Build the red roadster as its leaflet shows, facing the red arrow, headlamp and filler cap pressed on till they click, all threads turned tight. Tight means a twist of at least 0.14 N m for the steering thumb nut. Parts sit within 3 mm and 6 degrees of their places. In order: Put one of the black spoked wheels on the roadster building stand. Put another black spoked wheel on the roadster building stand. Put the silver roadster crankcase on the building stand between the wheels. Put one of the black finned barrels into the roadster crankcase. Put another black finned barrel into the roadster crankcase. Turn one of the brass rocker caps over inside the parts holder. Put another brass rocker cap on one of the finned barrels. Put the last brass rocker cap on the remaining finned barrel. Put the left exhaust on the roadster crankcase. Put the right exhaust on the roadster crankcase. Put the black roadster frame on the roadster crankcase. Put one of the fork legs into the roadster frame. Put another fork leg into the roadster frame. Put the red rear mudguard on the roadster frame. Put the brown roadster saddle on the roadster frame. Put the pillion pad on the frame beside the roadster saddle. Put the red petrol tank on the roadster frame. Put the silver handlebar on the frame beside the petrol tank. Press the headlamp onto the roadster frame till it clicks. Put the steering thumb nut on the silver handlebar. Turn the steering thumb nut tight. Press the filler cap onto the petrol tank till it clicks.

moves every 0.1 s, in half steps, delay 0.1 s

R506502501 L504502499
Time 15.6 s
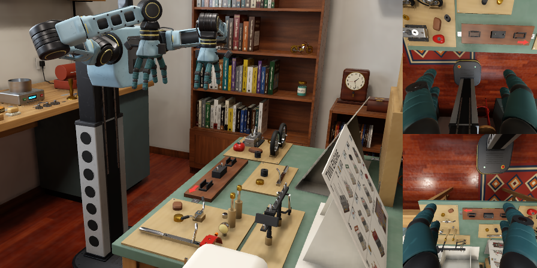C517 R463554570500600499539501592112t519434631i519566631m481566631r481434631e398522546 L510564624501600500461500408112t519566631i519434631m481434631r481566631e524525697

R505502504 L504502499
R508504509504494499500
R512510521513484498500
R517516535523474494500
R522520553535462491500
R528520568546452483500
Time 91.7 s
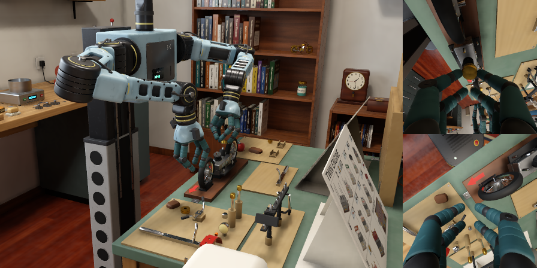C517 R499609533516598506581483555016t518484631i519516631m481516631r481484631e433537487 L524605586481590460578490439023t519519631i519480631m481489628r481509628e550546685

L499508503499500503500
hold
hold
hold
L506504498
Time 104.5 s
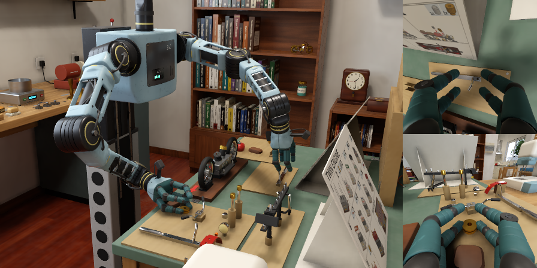C517 R493633514575514435434500424016t518484631i519516631m481518632r481481632e428575500 L576618562525594523465531412036t519526631i519474631m481475631r481525631e539545622

R504478502m500479491r500520492
R501470502r500521492
R499466498500496500500 L501502504
R497468495501486502500m500478491r500522491
R492476491501474504500
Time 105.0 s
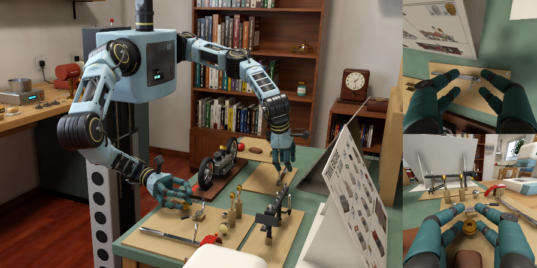C517 R493628514575514435435500424016t518484631i519516631m481518632r481481632e429572498 L576618562525594523465531412036t519526631i519474631m481475631r481525631e540545622

R488484489502462506500m500477491
R484490487502456506500r500523490
R481494486503452505500m500477490
R480496485505450507500m500476490
R480498485503450508500r500524490
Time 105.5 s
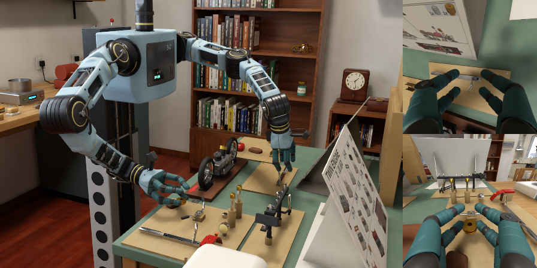C517 R491624512587517454454500411016t518484631i519516631m481518632r481482632e421559493 L576618562525594523465531412036t519526631i519474631m481475631r481525631e539545622

R480496485501450509500m500475489
R480498485501450509500
R480498485501450509500r500525489
R481498484501450509500m500474488
R483498483500452510500
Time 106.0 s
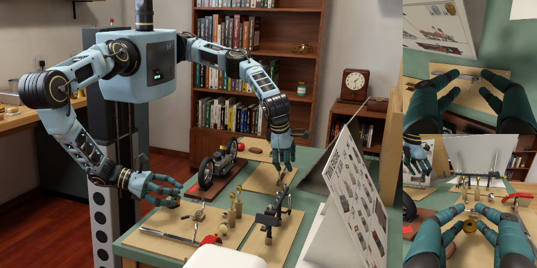C517 R486623510596522486485500401016t518484631i519516631m481518632r481482632e411543492 L576618562525594523465531412036t519526631i519474631m481475631r481525631e540545622

R487500485499456513500r500526489
R489502488498466521500
R496502491497476531500m500473487r500526488
R502504496496488539500
R507504500495494545500m500472487r500527488
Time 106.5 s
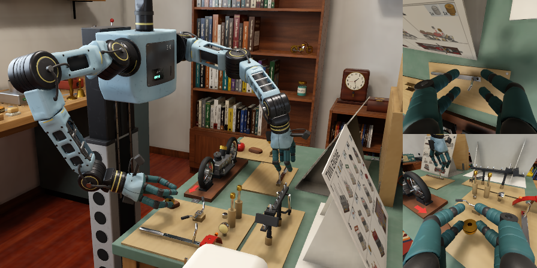C517 R483623507594532512513500401016t518484631i519516631m481518632r481482632e406534494 L576618562525594523465531412036t519526631i519474631m481475631r481525631e540545622

R509504503493498546500m500472486
R513506505492500549500r500527487e475474517
R516508509492500549500m500471486r500528487e479488515
R515510514493498546500e468512520
R511510516495498542500m500471485e459536526
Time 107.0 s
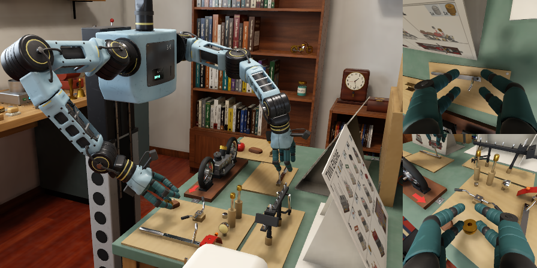C517 R484625507581558513516500401016t518484631i519516631m481518632r481482632e401527497 L576618562525594523465531412036t519526631i519474631m481475631r481525631e539545622

R511510516496498539500m500470485
R515510514493500539500r500529486
R516512513491500543500
R515512507491502547500m500470484
R512512504491502550500m500469484r500530486
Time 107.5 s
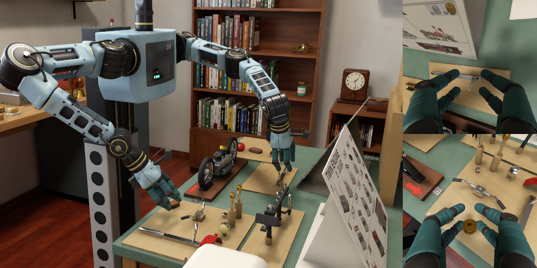C517 R485626507559580510516501401016t518484631i519516631m481518632r481482632e395533501 L576618562525594523465531412036t519526631i519474631m481475631r481525631e539545622

R511512502491502550500r500530485
R509512503490500548500m500469483
R509514503491500550500m500468483
R509516503492500549500r500531485
R509516503492500549500r500531484
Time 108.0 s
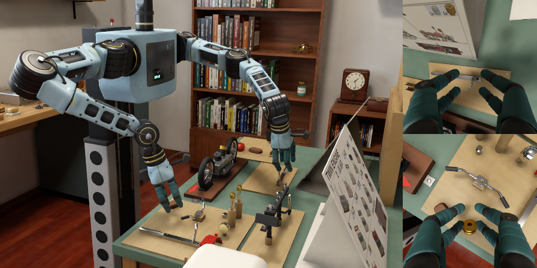C517 R485629507530595504515500401016t518484631i519516631m481518632r481482632e407537494 L576618562525594523465531412036t519526631i519474631m481475631r481525631e540545622

R509518503492500549500m500468482
R508518504492500549500m500467482r500532484
R509520503493500546500
R507516503493500536500r500532483
hold
